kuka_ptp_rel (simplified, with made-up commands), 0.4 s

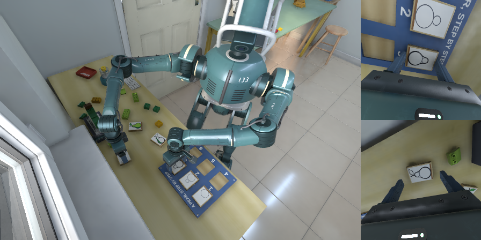R joints 99 52 -106 82 -83 82 -116, 524 -336 55, 0 1 -100, -58 -81 0, 94. L joints 97 -6 -108 70 -80 78 -42, 462 -84 27, 4 7 -100, 89 -45 1, 72. Torso joints 251. Base. Camera 797 42 798, -59 -22 -78, -40 91 5

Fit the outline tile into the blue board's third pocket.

R: PTP_REL {A1 -1.67, A2 -0.20, A3 -0.34, A4 0.03, A5 -0.78, A6 -1.87, A7 0.80}
L: PTP_REL {A1 0.07, A2 -0.26, A3 -0.12, A4 -0.13, A5 -0.08, A6 0.18, A7 0.15}
L: GRIP(91.7)
